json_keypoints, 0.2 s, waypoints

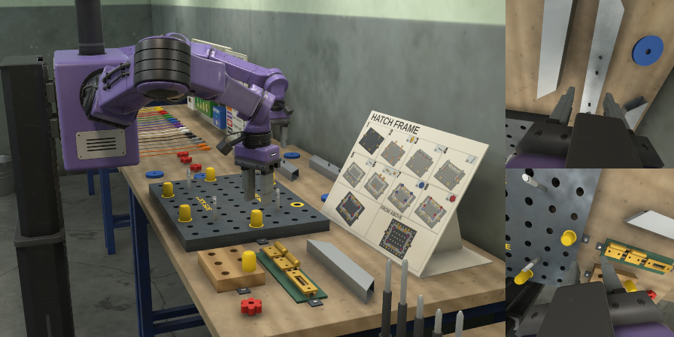R 371 -298 941, 1 0 -100, 51 -86 0, 40. L 631 332 894, -1 0 -100, 100 3 -1, 55. Base. Camera -29 -1551 1384, 28 92 -27, 95 -30 -1
{"right": {"points": [369.2, -298.3, 1060.5, 355.6, -272.0, 940.4, 386.2, -323.9, 940.7]}, "left": {"points": [631.3, 332.3, 1014.2, 668.2, 333.3, 894.0, 593.2, 331.5, 894.4]}, "base": [0.0, 0.0, 0.000]}

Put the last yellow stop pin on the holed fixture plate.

{"right": {"points": [357.0, -324.9, 1057.4, 343.4, -297.5, 937.6, 369.4, -351.8, 937.3]}, "left": {"points": [635.4, 330.3, 1009.1, 672.8, 331.2, 889.0, 597.8, 329.5, 889.1]}, "base": [-0.1, 0.0, 0.000]}
